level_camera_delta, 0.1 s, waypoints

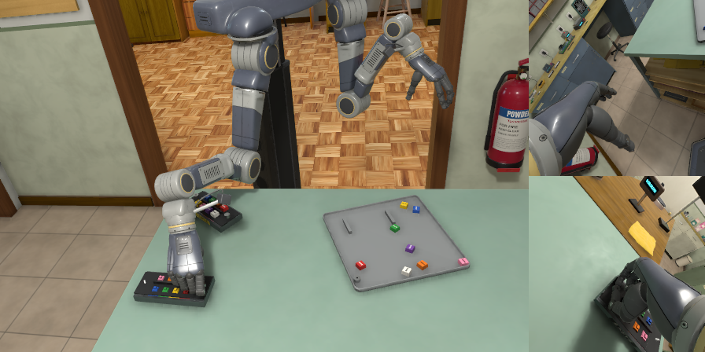R -235 751 702, 0 100 0, 13 0 -99, 2, tips 18 34 106, 19 59 108, 6 44 69, -10 41 61, -21 40 55. L 419 637 1274, 0 100 0, -73 0 69, 96, tips 15 12 123, 21 -106 124, 4 -106 125, -13 -107 122, -28 -104 102. Base. Camera 775, -7 55 83, 99 12 0

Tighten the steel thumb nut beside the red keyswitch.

R500501501500543500499t501515491i503482488m500500497r500500498l500500498 L500500500500500500500 B500500500
